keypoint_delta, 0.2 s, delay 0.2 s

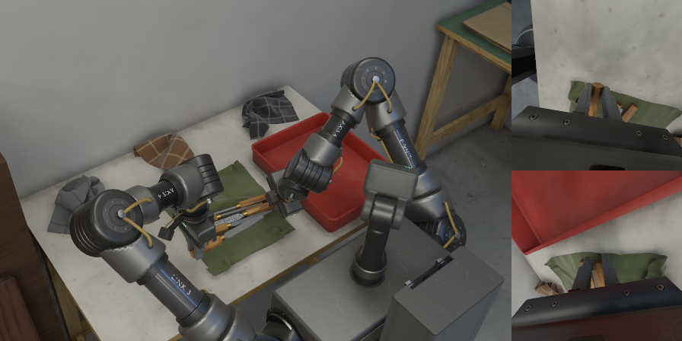R 91 1188 1124, -18 86 47, 40 50 -77, 20. L -102 1153 933, 0 100 0, -60 0 80, 20. Base. Camera 1212, 2 69 72, 100 -3 0

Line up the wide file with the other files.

R501500499502502497496496509 L488499483504500494495500506 B500500500
